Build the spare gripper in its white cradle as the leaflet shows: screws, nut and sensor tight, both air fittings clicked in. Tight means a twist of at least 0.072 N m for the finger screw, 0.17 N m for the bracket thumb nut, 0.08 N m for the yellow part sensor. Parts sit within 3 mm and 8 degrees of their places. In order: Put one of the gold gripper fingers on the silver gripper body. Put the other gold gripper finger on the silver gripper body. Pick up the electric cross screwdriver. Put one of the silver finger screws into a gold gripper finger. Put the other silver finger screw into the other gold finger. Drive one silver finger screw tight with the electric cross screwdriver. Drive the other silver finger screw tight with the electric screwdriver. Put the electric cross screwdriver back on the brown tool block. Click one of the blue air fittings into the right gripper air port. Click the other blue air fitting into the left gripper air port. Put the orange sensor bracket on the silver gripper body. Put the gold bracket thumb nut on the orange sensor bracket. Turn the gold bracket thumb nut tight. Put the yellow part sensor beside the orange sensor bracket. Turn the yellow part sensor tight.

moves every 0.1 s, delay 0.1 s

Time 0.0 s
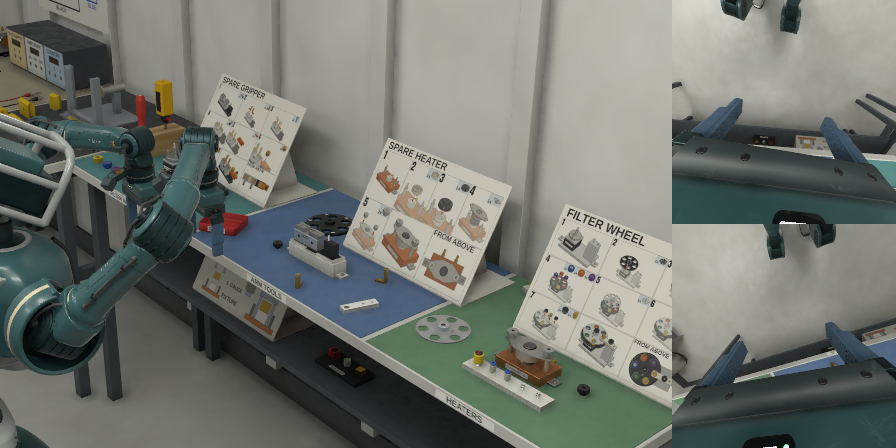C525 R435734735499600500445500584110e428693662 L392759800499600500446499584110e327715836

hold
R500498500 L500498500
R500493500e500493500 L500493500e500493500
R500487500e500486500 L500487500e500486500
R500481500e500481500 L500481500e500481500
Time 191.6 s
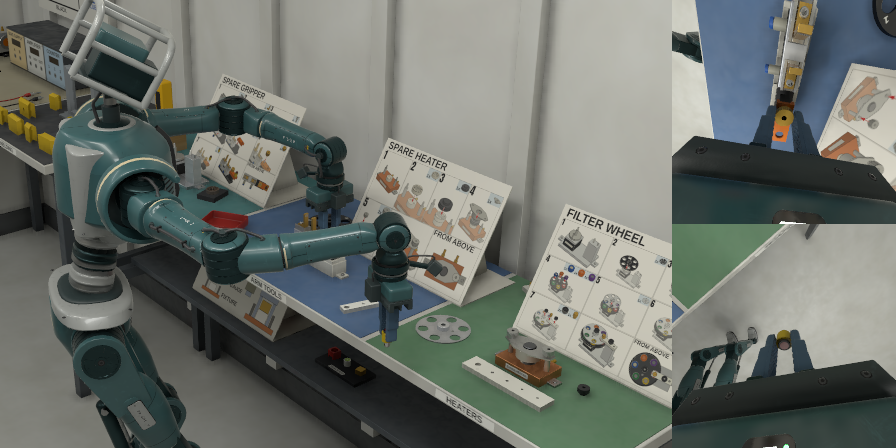C525 R527758684500600500535500406020e453712678 L498775833499600502580500560023e438713876

L500503501500546501500
L500503501500554501500
L500503501500554501500
L500503501501554501500
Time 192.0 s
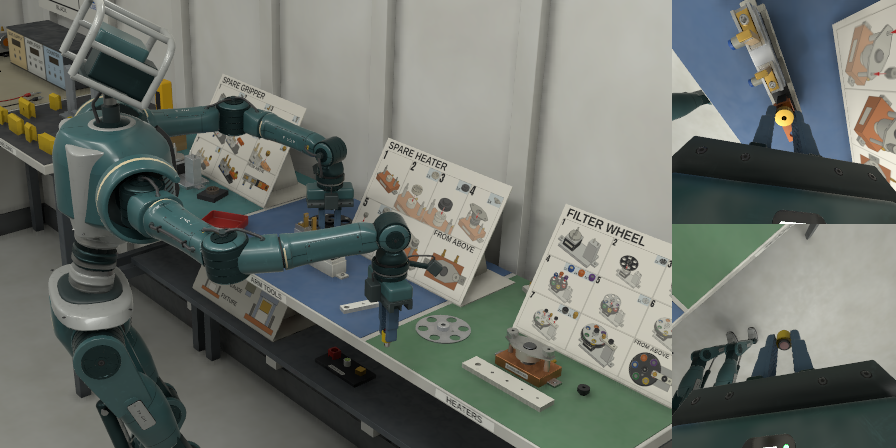C525 R527758684500600500535500406020e453712678 L498775833499600502600501490023e438713876

L500503501501555501500
L500503501500555501500
L500503501500555501500
L501503501501556501500
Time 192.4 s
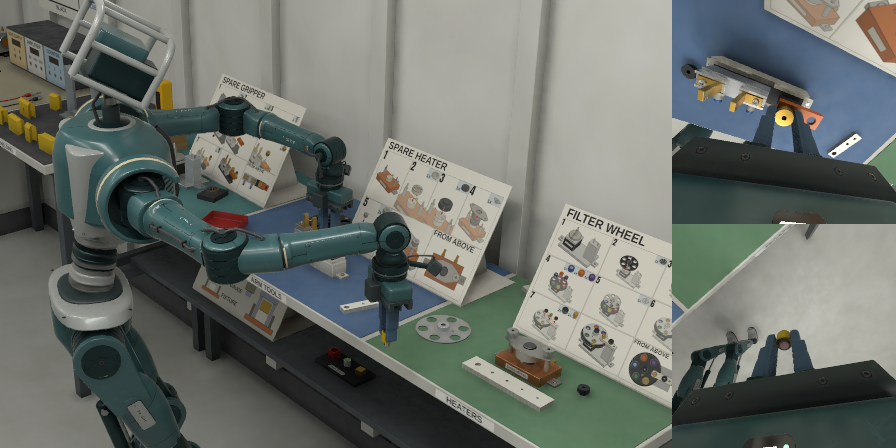C525 R527758684500600500535500406020e453712678 L498775833500600502560502420023e438713876

L501503500501556501500
L501503500501555501500
L501503500501554501500
L501503500501555501500
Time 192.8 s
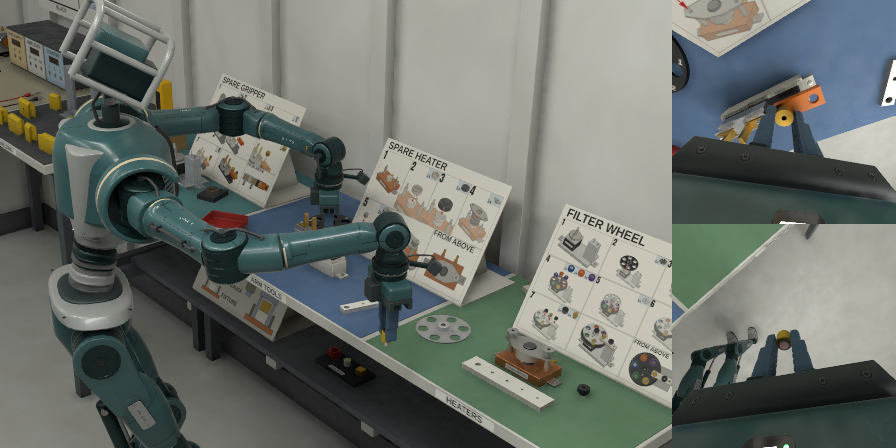C525 R527758684500600500535500406020e453712678 L498776833500600503482503402023e438714876

L502503500500556501500
L502502500500555501500
L502502500500555500500
L501502499500555500500
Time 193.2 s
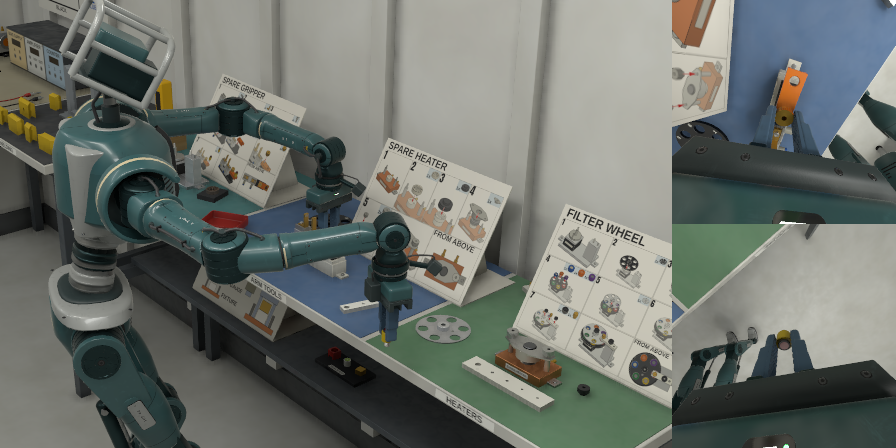C525 R527758684500600500535500406020e453712678 L498776833500600502410501456023e438714876

L501502499500555501500
L501502499500556501500
L501502499500555501500
L501502499500555501500
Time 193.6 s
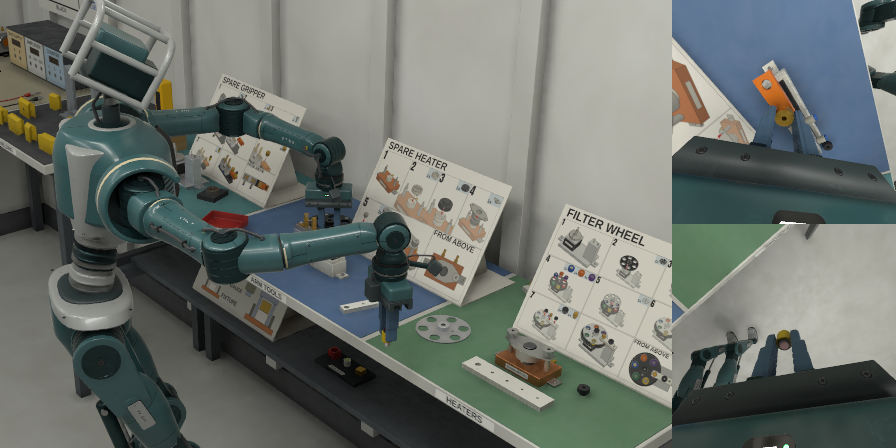C525 R527758684500600500535500406020e453712678 L498776833500600502403500526023e438714877

L501502499500556501500
L500502499500556501500
L500502499500555501500
L500502499500555501500
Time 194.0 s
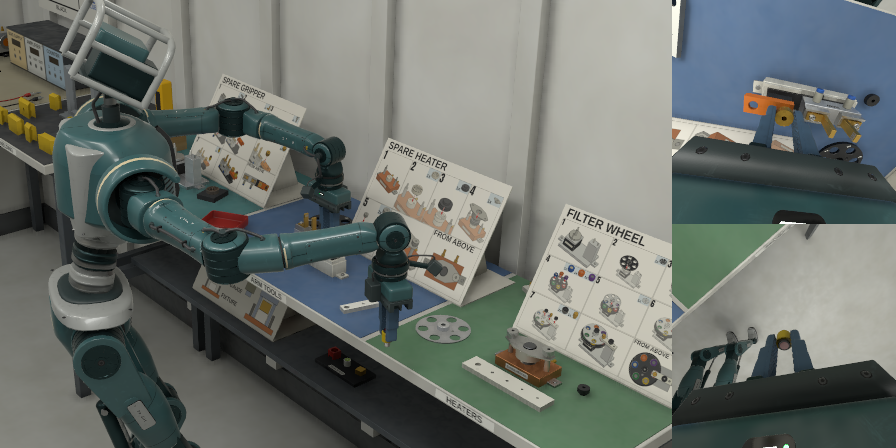C525 R527758684500600500535500406020e453712678 L498776833500600501464499593023e438714877

L500502500501555501500
L500502500501555501500
L500502500501552501500
L500502500501532501500
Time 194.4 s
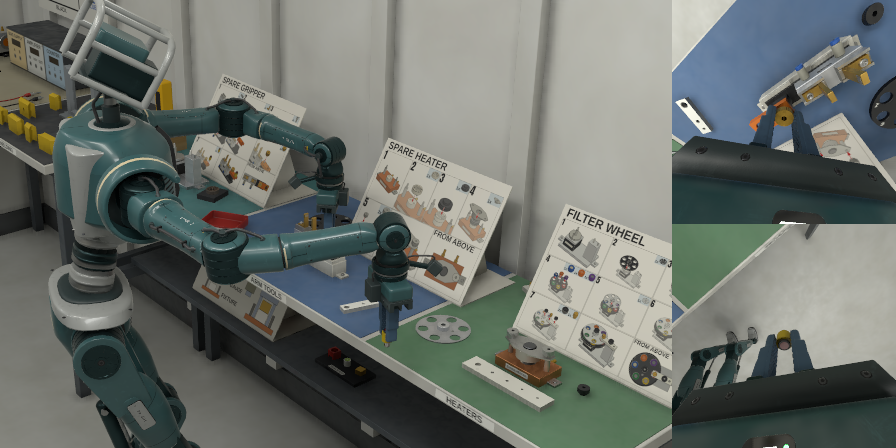C525 R527758684500600500535500406020e453712678 L498776833500600501533499594023e438715876

L500502500501512501500
hold
hold
L500502500500500500511
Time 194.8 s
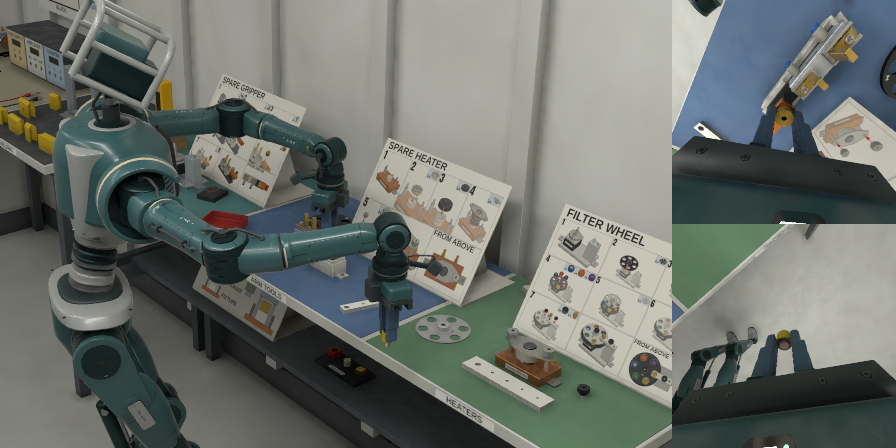C525 R527758684500600500535500406020e453712678 L498776833499600501542499591023e438715876

hold
hold
L500500500
L499499500500496500500
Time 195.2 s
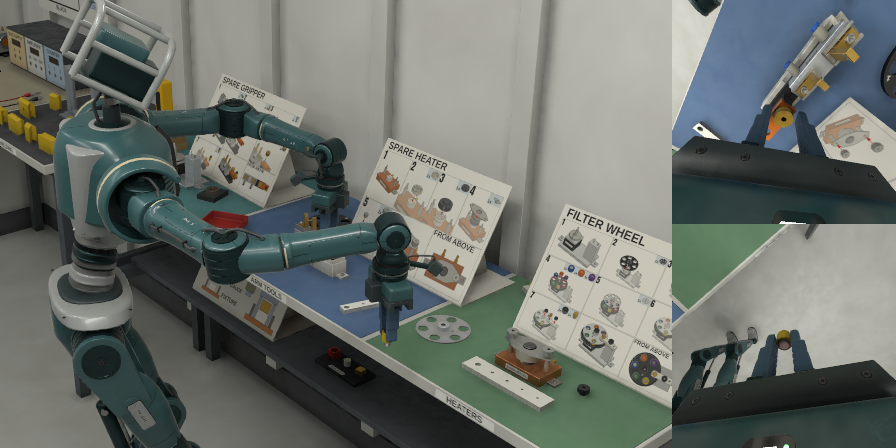C525 R527758684500600500535500406020e453712678 L498776833499600501542499591034e438715876

L500500500500477500500
L500500500500457500500
L500500500500448499500
L500500500500446499500e501495500
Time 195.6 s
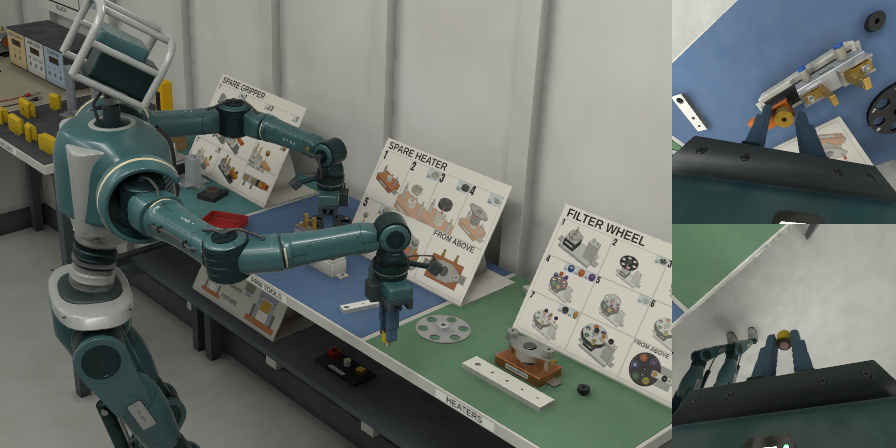C525 R527758684500600500535500406020e453712678 L498776833500600501489499599034e438715876

L500500500500445499500
L501499500500446499500
L500499500500446499500
L500500500500446499500
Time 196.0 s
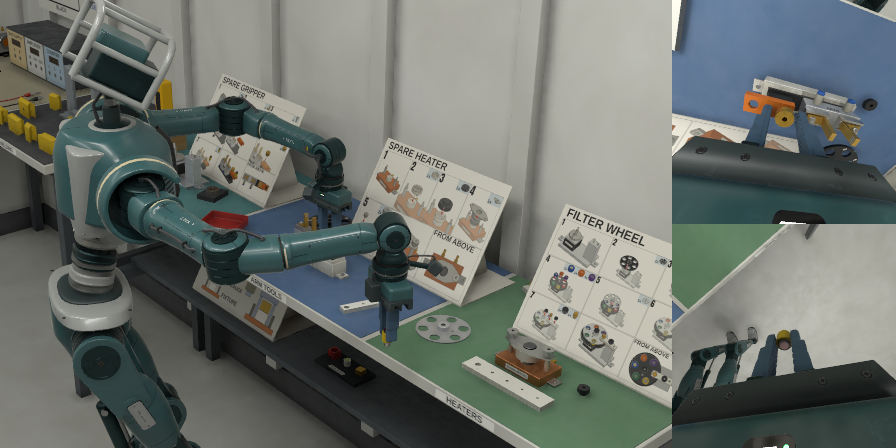C525 R527758684500600500535500406020e453712678 L498776833500600502414499551034e438713876

L500500500500445499500
L500500500499446499500
L500500500499445499500
L500500500500446500500
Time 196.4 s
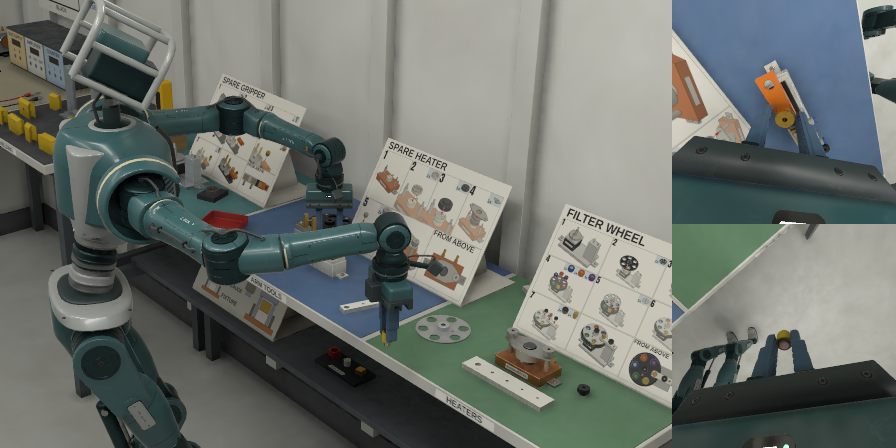C525 R527758684500600500535500406020e453712678 L498776833500600502405501470034e438713876

L500500500500446500500
L500500500500446499500
L500500500500446499500
L500500500500446499500
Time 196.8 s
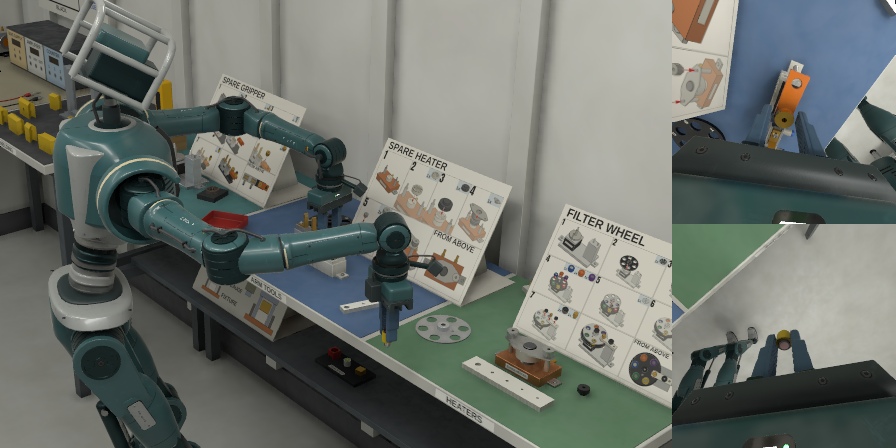C525 R527758684500600500535500406020e453712678 L498776833500600503448502415034e438713876

L500500500500445499500
L500499500500446499500
L500499500500446499500
L499500500500445499500
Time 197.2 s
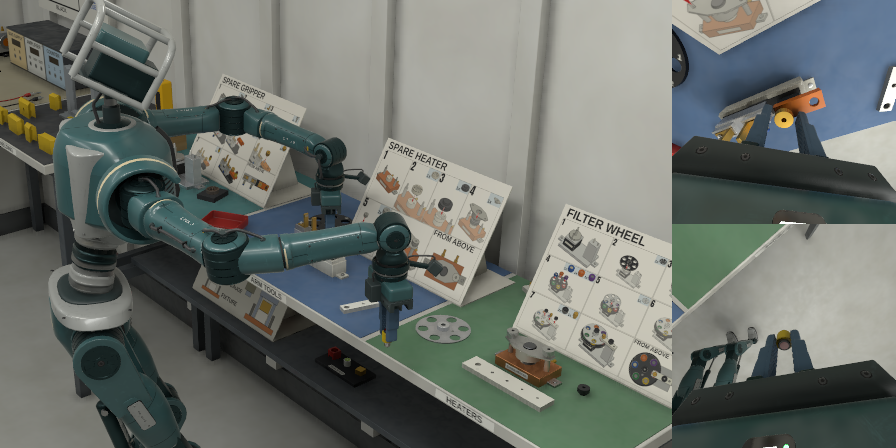C525 R527758684500600500535500406020e453712678 L498776833500600503528503404034e438713875

L499500500500446499500
L500500500500446499500
L500500500500446500500
L500500500500445500500
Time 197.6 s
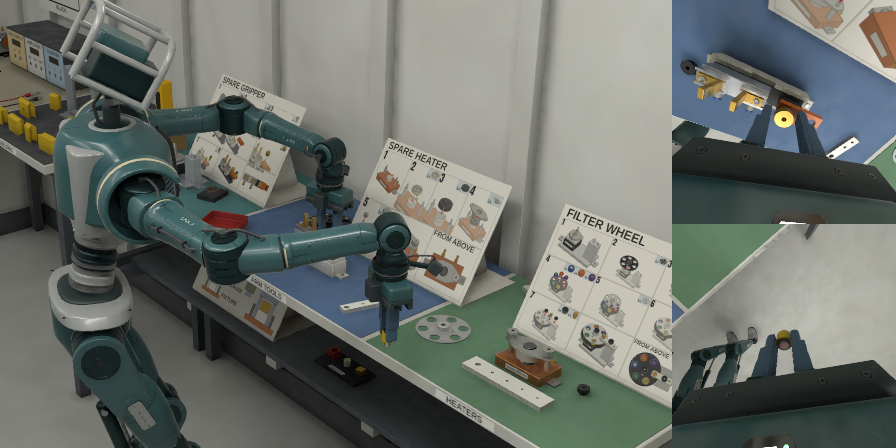C525 R527758684500600500535500406020e453712678 L498776833499600502594502466034e438713875

L500500500500446499500
L500500500500446499500
L500499500500446499500
L500499500500450499466
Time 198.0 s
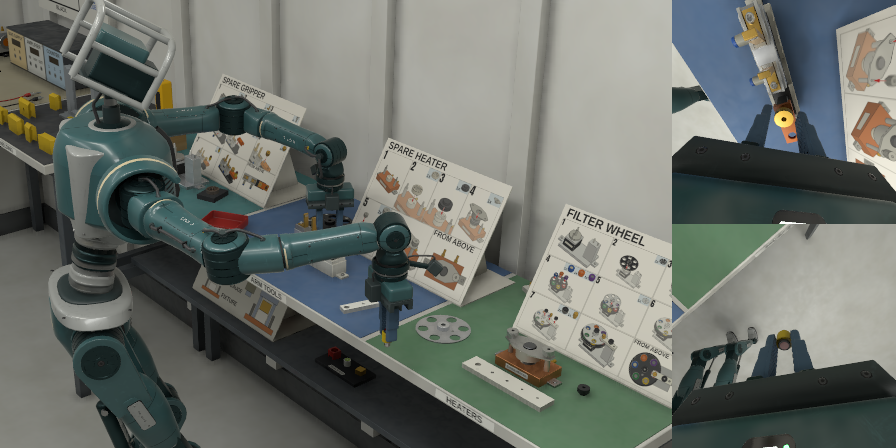C525 R527758684500600500535500406020e453712678 L498776833499600502589500545033e438712876

L500500500500469500500
L500500500500489500500
hold
L500500500500504500500
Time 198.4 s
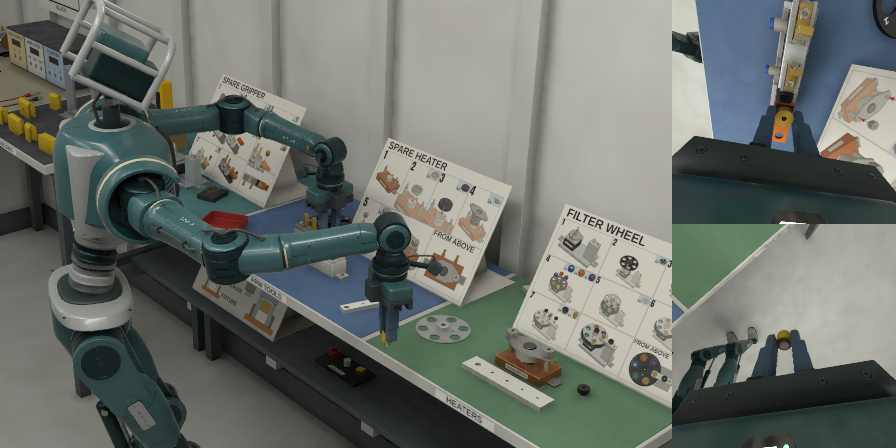C525 R527758684500600500535500406020e453712678 L498776833499600502579500561023e438712876

L500500500500523500500
L500500500500544501500
L500501500500553501500
L500501500500554501500
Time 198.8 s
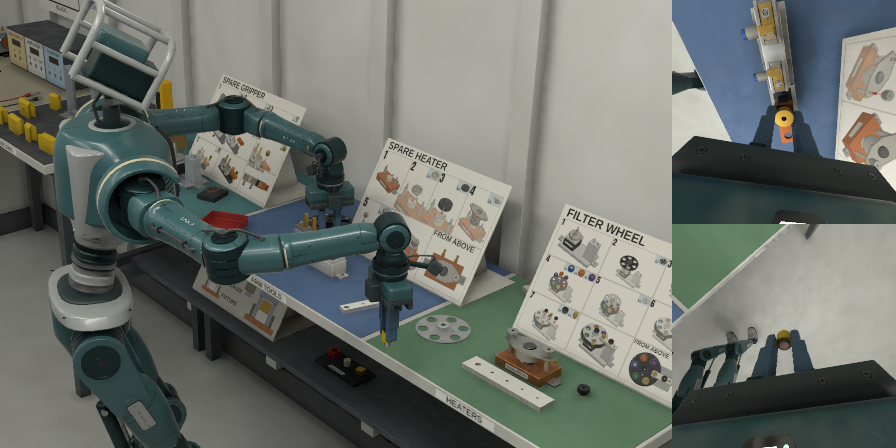C525 R527758684500600500535500406020e453712678 L498776833499600502599501511023e438713876

L500501500500555501500
L500501500500554501500
L500501500501554501500
L500501500501554501500
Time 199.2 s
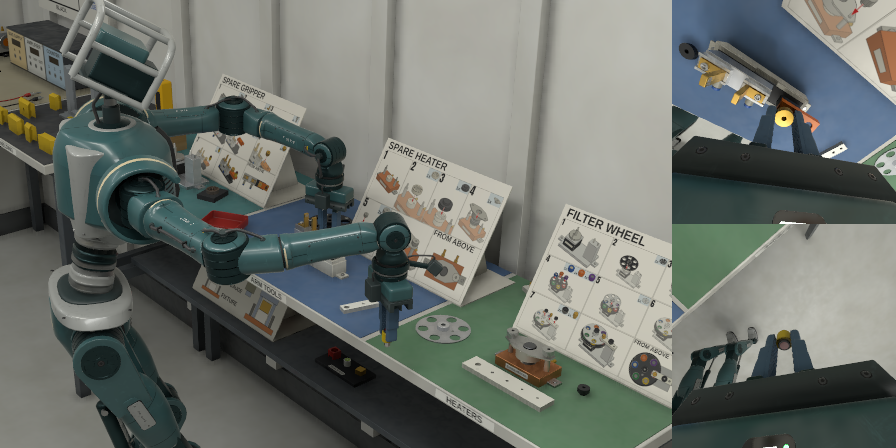C525 R527758684500600500535500406020e453712678 L498776833500600502575502434023e438713876

L500501500501555502500
L501500500501555502500
L501500500500554501500
L501500501500554501500
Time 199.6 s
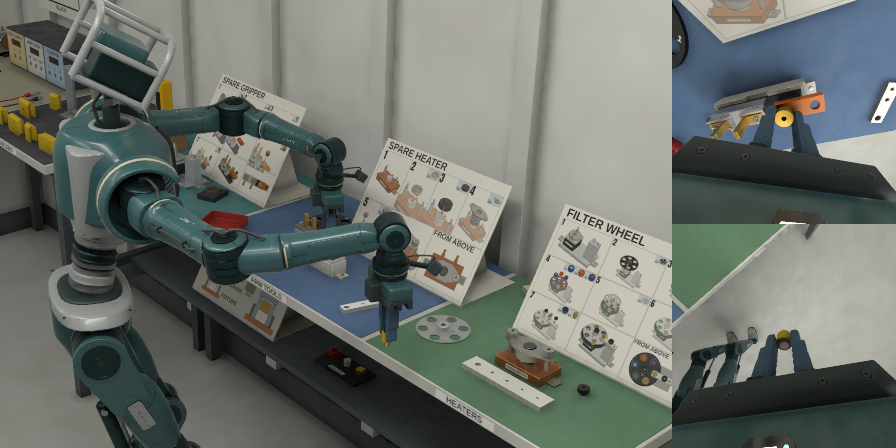C525 R527758684500600500535500406020e453712678 L498776833500600502491502400023e438713876

L501501501501554501500
L501501500501554500500
L501501500500554500500
L501501500500555501500
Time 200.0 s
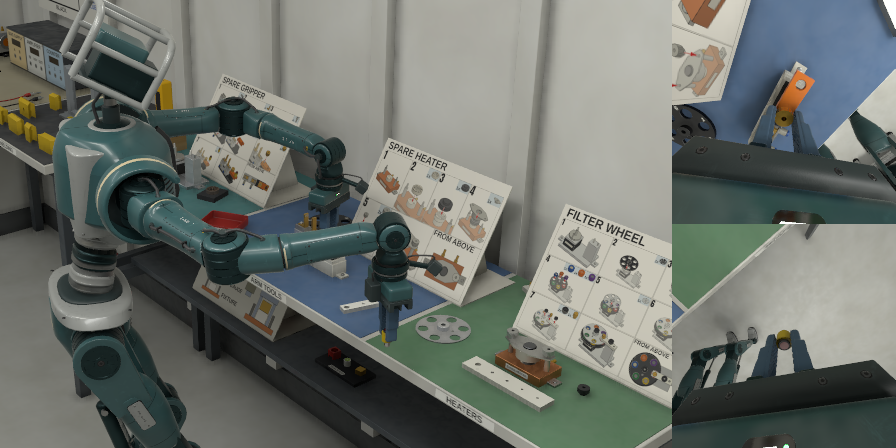C525 R527758684500600500535500406020e453712678 L498776833500600502421501439023e438714876

L501501500501555501500
L501501500501554501500
L501501500500554501500
L500501500500555501500
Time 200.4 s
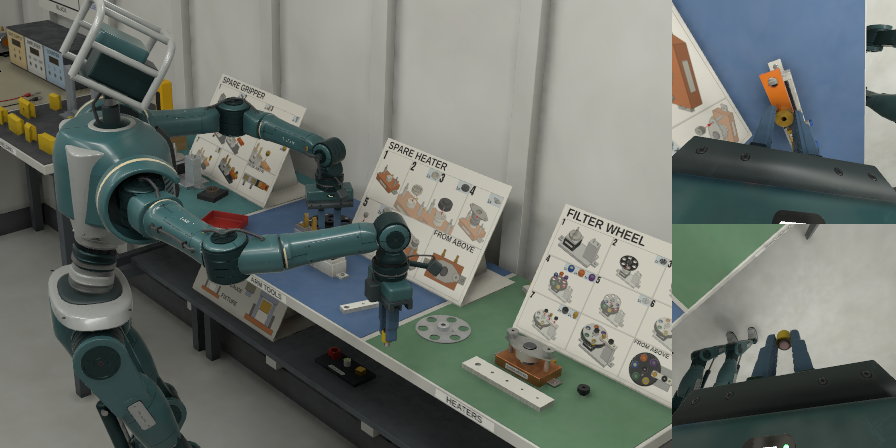C525 R527758684500600500535500406020e453712678 L498776833500600502401500517023e438714876

L500501500500555501500
L500501500500555501500
L500501500500555501500
L500501500500554501500
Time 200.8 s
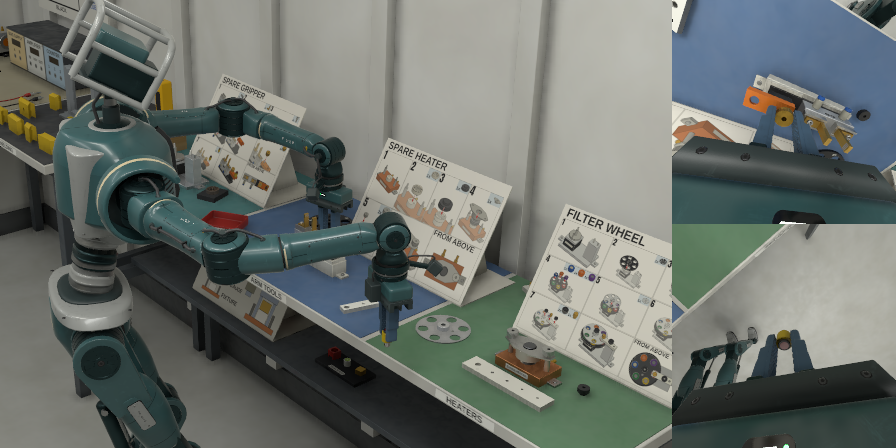C525 R527758684500600500535500406020e453712678 L498776833501600501438500578023e438714877

L500501500501554501500
L500501500501554501500
L500501500501555501500
L500501500501551501500
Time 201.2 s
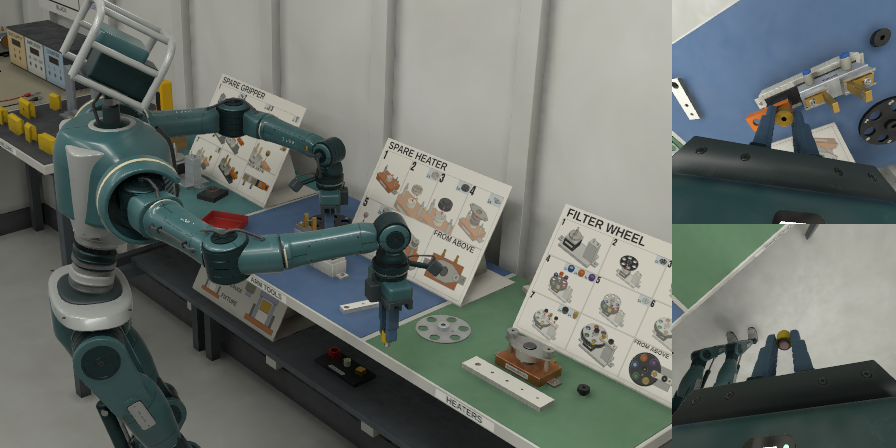C525 R527758684500600500535500406020e453712678 L498776833500600501515499599023e438715877

L500500500501532501500
hold
hold
hold
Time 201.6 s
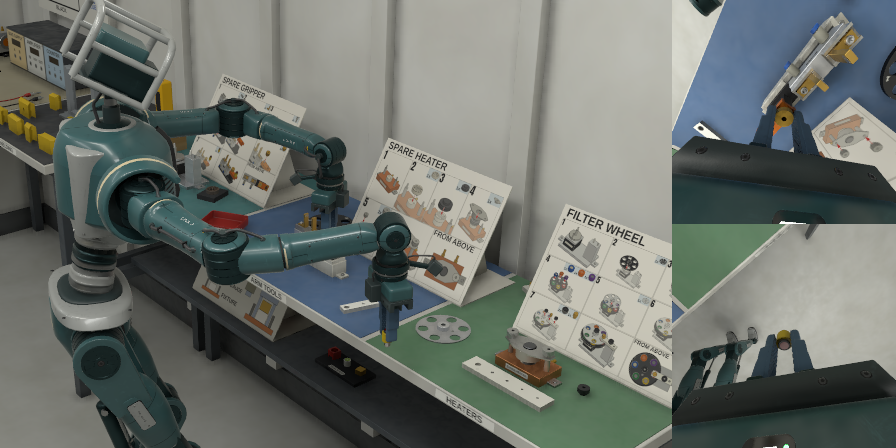C525 R527758684500600500535500406020e453712678 L498776833500600501542499591023e438715876

L500500500500500500511
hold
hold
hold
L500500501501488500500
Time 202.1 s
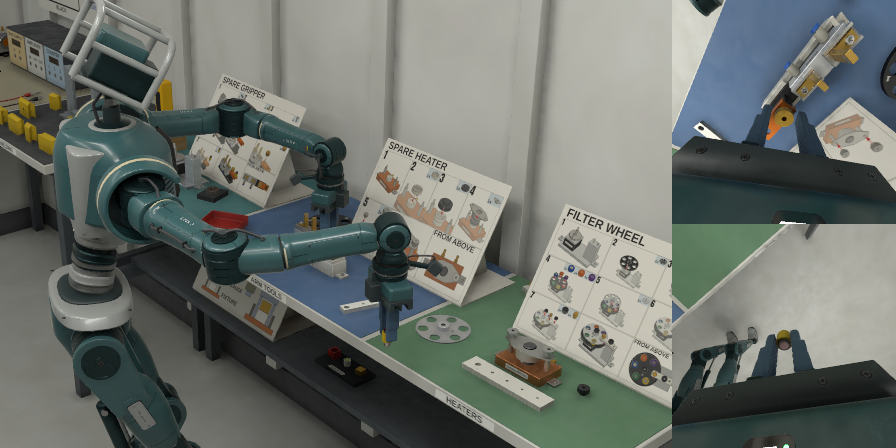C525 R527758684500600500535500406020e453712678 L498776833500600501542499591034e438715876

L500500501500466500500
L500500500500451499500
L500500500500447499500
L500500500500446499500e500495500
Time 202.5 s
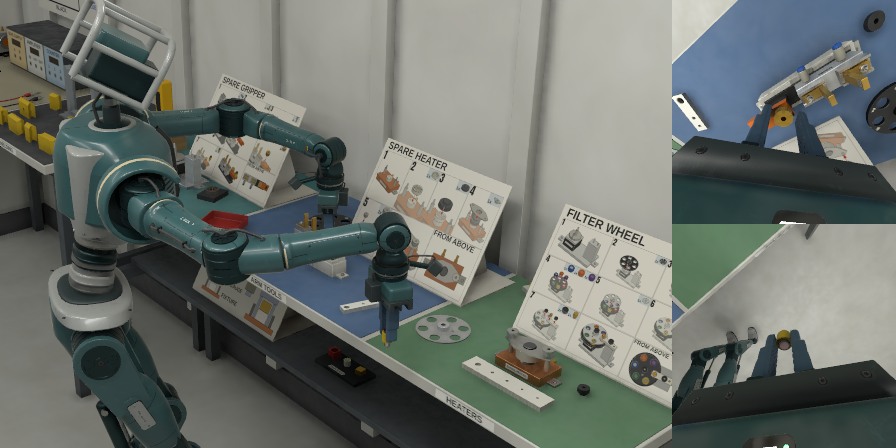C525 R527758684500600500535500406020e453712678 L498776833500600502490498599034e438715876

L500500500500445499500
L500500500499446499500
L500501500499446499500
L501500500500445499500
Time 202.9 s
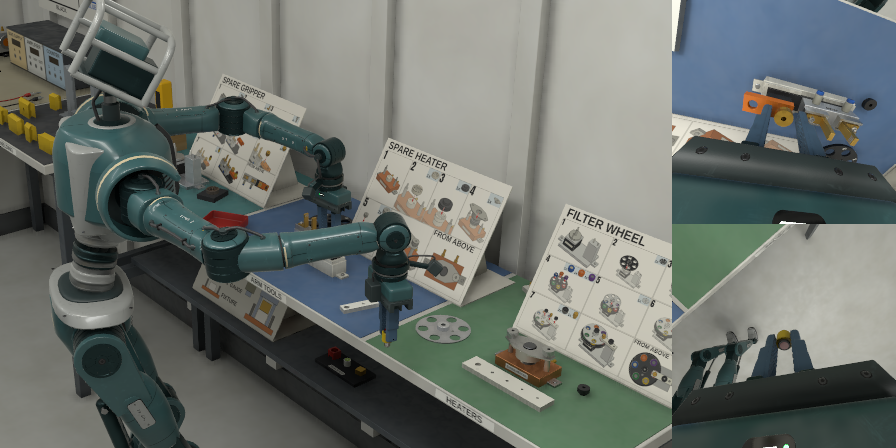C525 R527758684500600500535500406020e453711677 L498776833501600502414500550034e438714877

L500500499500446500500
L500500500500446500500
L500500500500446499500
L500500500500445499500
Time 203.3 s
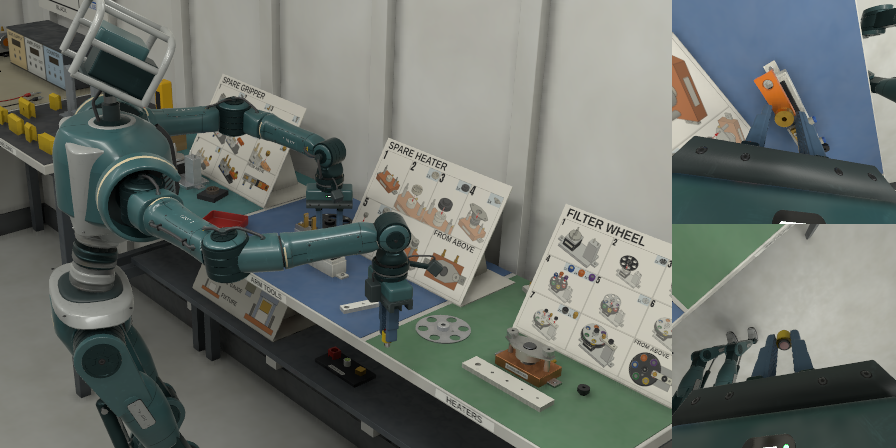C525 R527758684500600500535500406020e453711677 L498776833500600503404501470034e438714876

L500500500500446499500
L500500500500446499500
L500500500500446499500
L500500500500446499500
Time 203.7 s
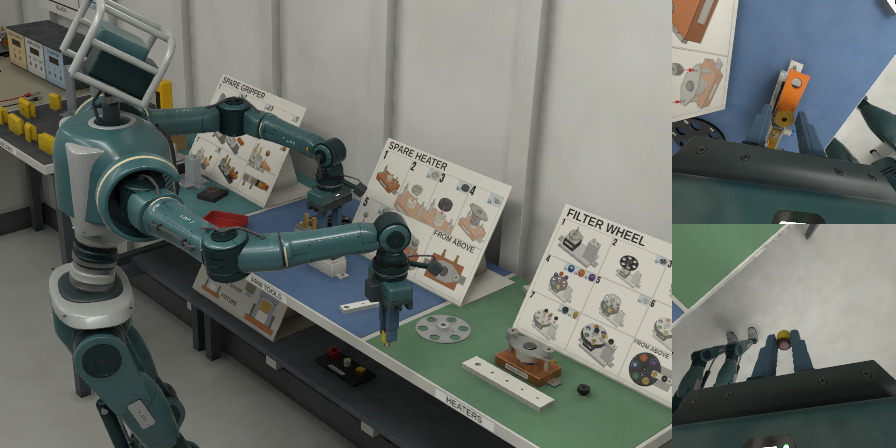C525 R527758684500600500535500406020e453711677 L498776833500600503448502415034e438714876

L500500500500446499500
L500500500500446499500
L500500500500446499500
L500500500500445499500
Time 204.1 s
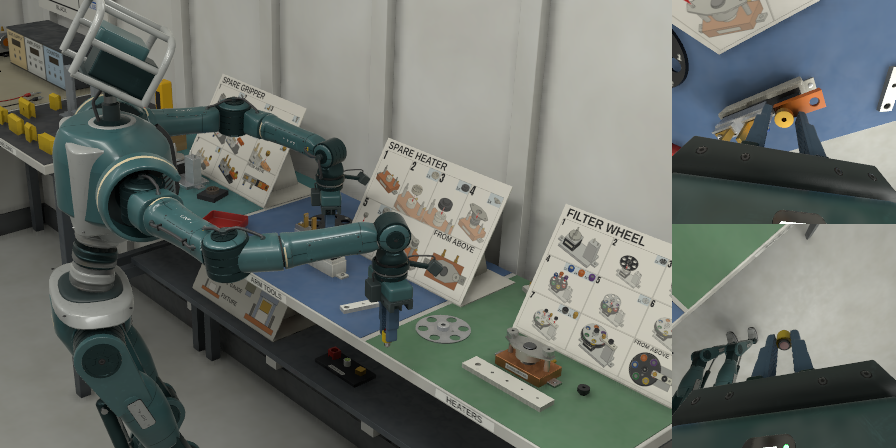C525 R527758684500600500535500406020e453711678 L498776833500600503528503404034e438714875

L499500500500446499500
L499500500500446499500
L500500500500446500500
L500500500499445500500
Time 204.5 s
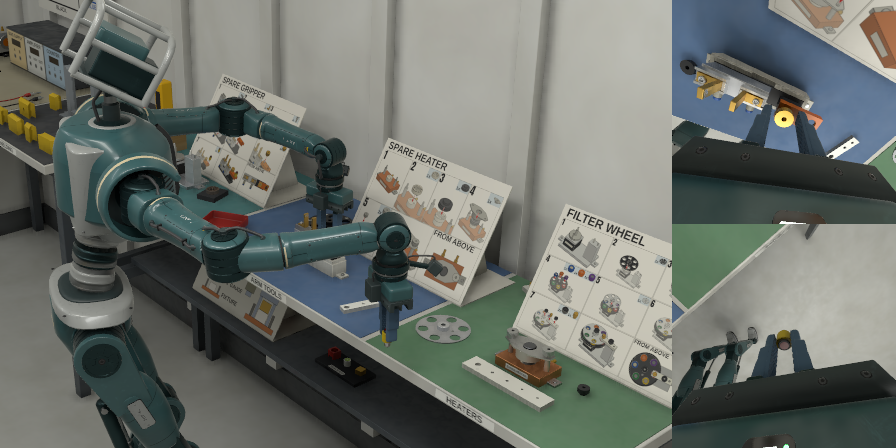C525 R527758684500600500535500406020e453711678 L498776833499600503589502455034e438714875

L500500500500445499500
L500500500500446499500
L500500500500446499500e500496501
L500500500500458500466
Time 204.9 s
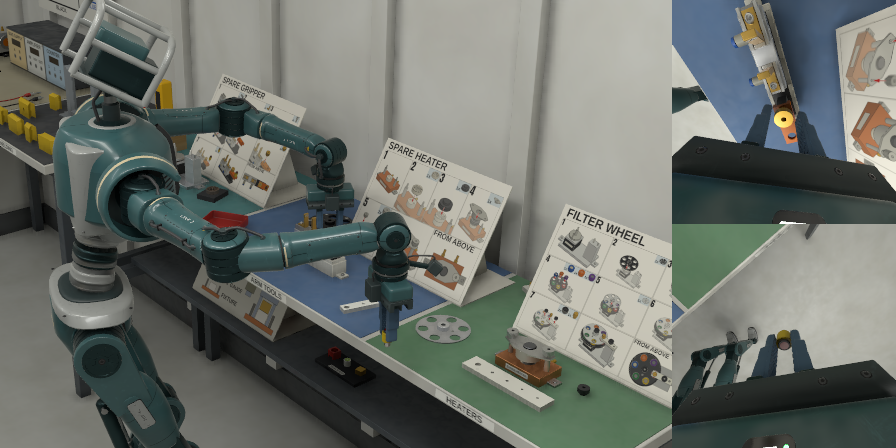C525 R527758684500600500535500406020e453712678 L498776833499600502593500536034e438713876

L500499500500480500500
hold
hold
hold
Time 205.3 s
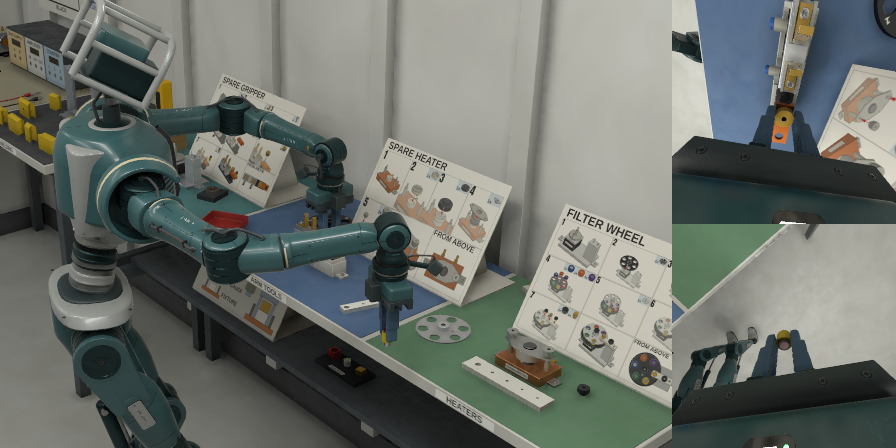C525 R527758684500600500535500406020e453712678 L498776833499600502580500561023e438713876

hold
L500500500500512500500
L500500500500534500500
L500500500500550501500
L500500501500554501500
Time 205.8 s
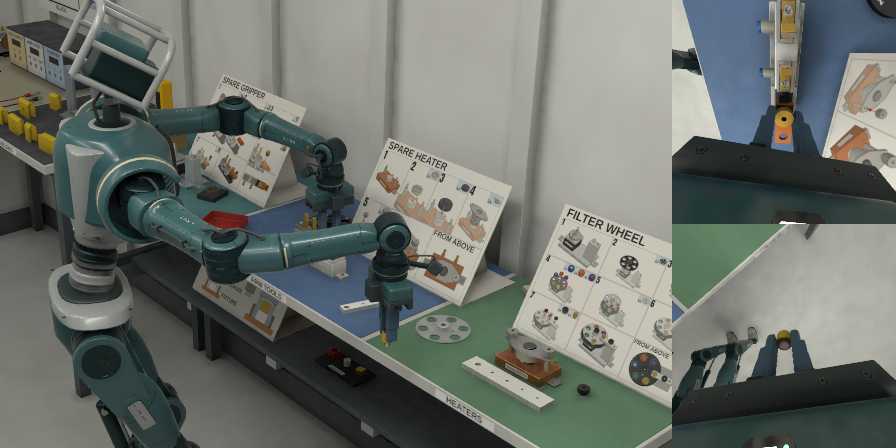C525 R527758684500600500535500406020e453712678 L498776833499600502598501520023e438713876

L500500500500554501500
L500500500500554501500
L500500500500554501500
L500500500501555501500
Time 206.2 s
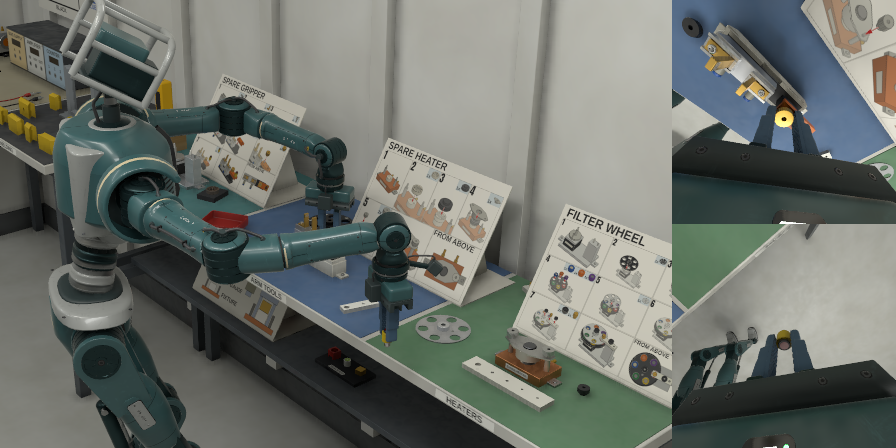C525 R527758684500600500535500406020e453712678 L498776833499600502587502451023e438713876

L500500500501554501500
L500500501501554501500
L500500501501554501500
L500500501501554501500
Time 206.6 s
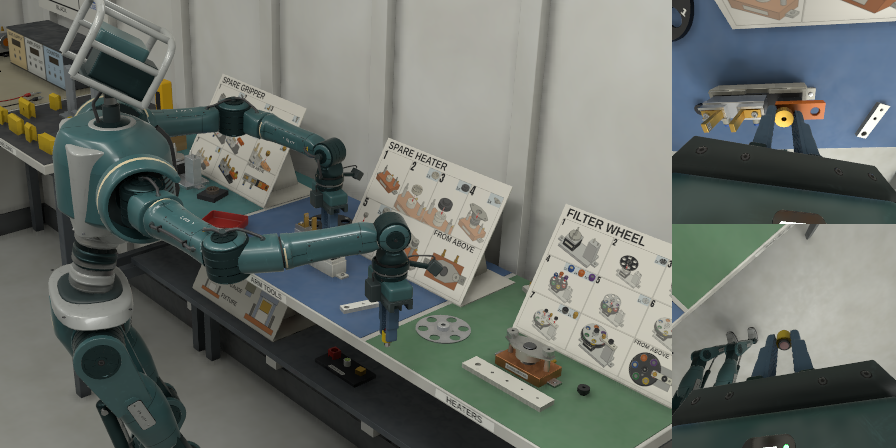C525 R527758684500600500535500406020e453712678 L498776833500600502512502401023e438714876

L500500501501555501500
L500500501501554501500
L500500501501555501500
L501500501501555501500
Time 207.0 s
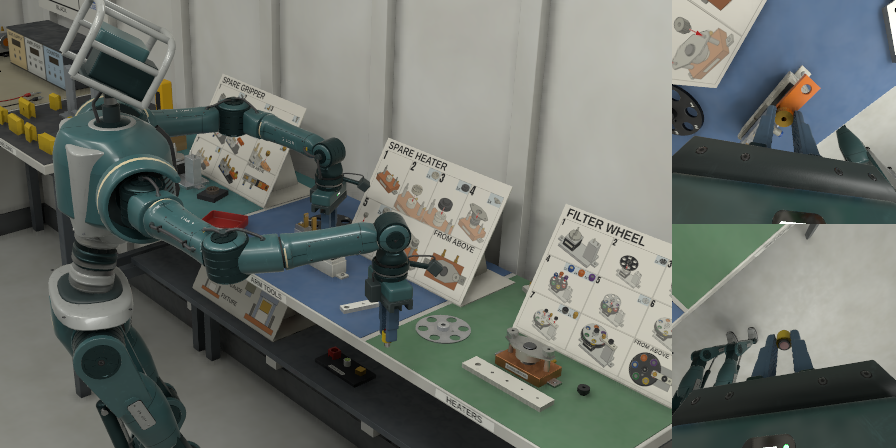C525 R527758684500600500535500406020e453712678 L498776833500600502435502424023e438714876

L501500501501555501500
L501500500501554501500
L500500500501554501500
L500501500500554500500
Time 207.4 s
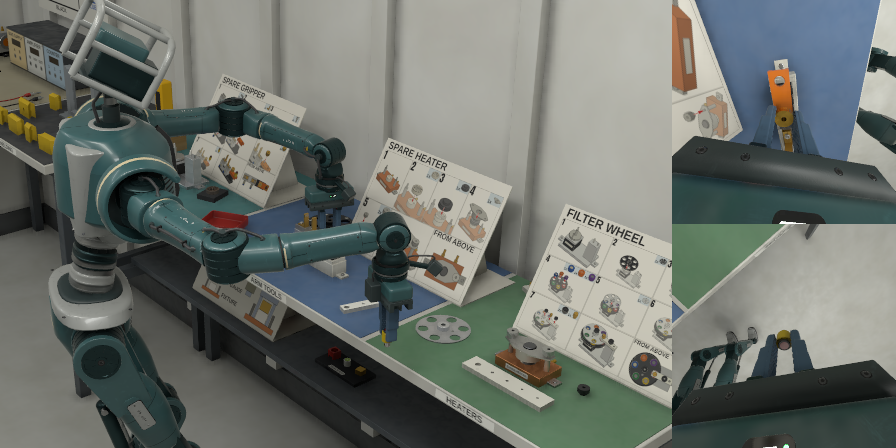C525 R527758684500600500535500406020e453712678 L498776833500600502401500486023e438714876

L500501500500554501500
L500501500500555501500
L500501500500555501500
L500501500500554501500
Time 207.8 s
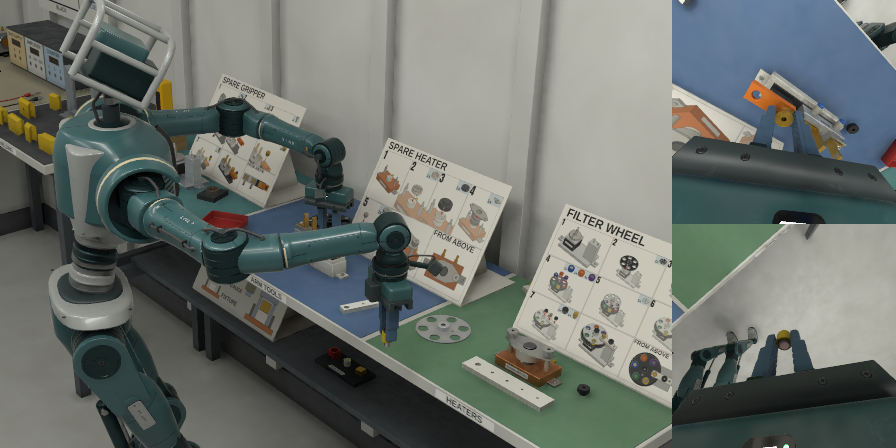C525 R527758684500600500535500406020e453712678 L498776833501600501430500572023e438714877

L500501500501554501500
L500501500501554501500
L500500500501555501500
L500500500501555501500
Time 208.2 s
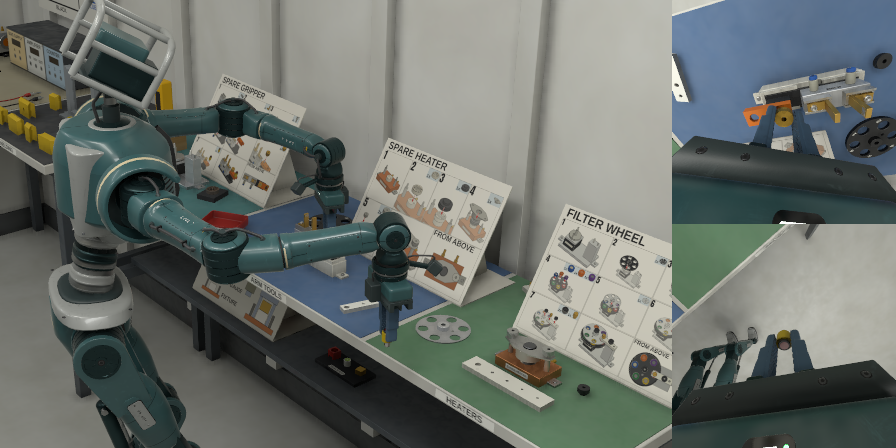C525 R527758684500600500535500406020e453712678 L498776833500600501494499600023e438715877

L500500500501542501500
L500500500501520501500
hold
hold
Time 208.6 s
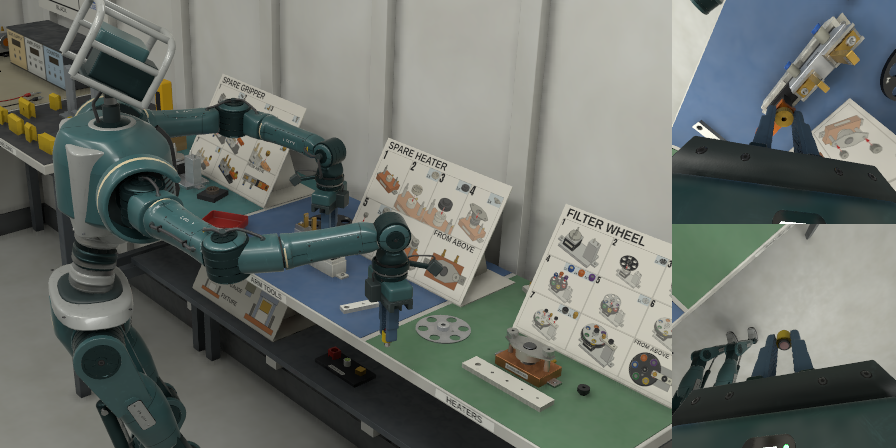C525 R527758684500600500535500406020e453712678 L498776833499600501542499591023e438715876

L500500500500500500511
hold
hold
hold
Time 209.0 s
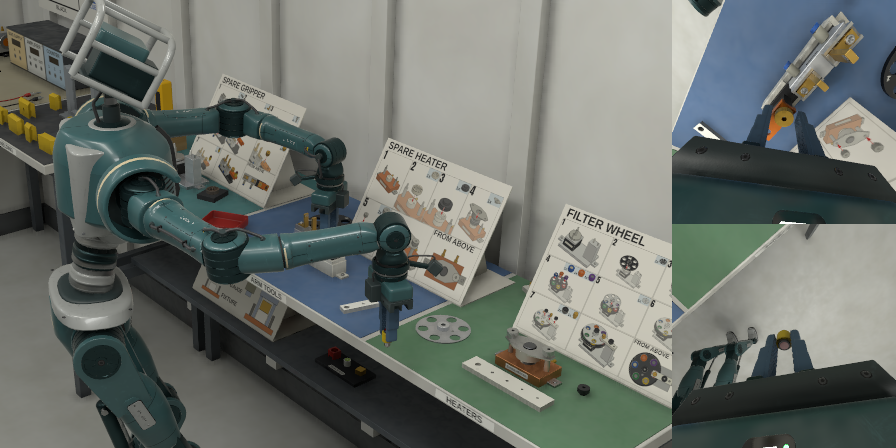C525 R527758684500600500535500406020e453712678 L498776833499600501542499591034e438715876

L500500501500496500500
L500500500500477500500
L500500500500457499500
L500500500500447499500
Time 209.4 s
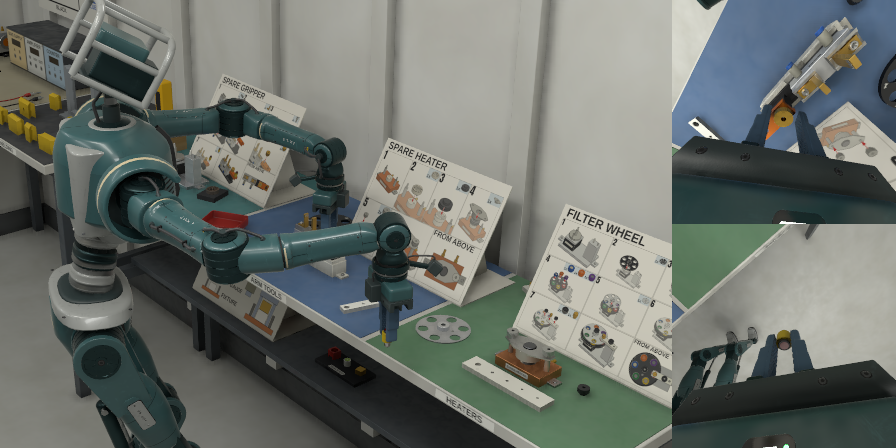C525 R527758684500600500535500406020e453712678 L498776833500600501510499600034e438715876

L500500501500445500500
L501500500500446500500
L500500499500446499500
L500500500500446499500e500495501
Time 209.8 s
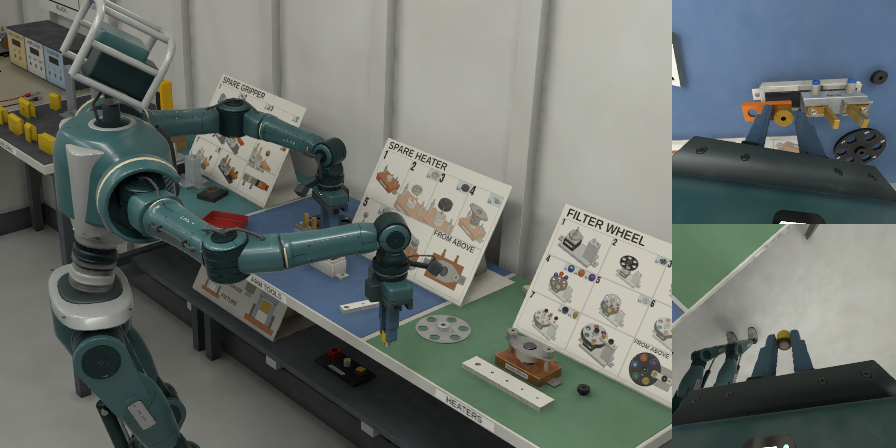C525 R527758684500600500535500406020e453712678 L498776833500600502433499574034e438715876

L500500501500446499500
L501500500500445499500
L500500500500446499500
L500500500500445499500
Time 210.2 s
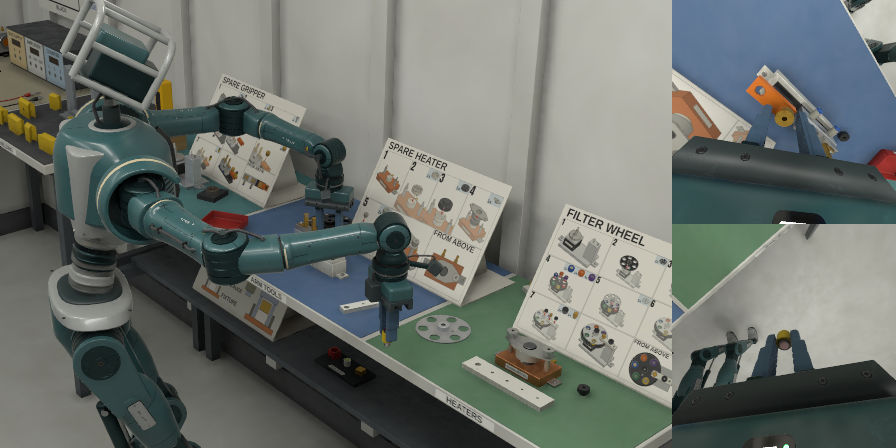C525 R527758684500600500535500406020e453712678 L498776833500600502400500501034e438713876

L500500500500445499500
L500500500500446499500
L500500500500446499500
L500500500499446499500
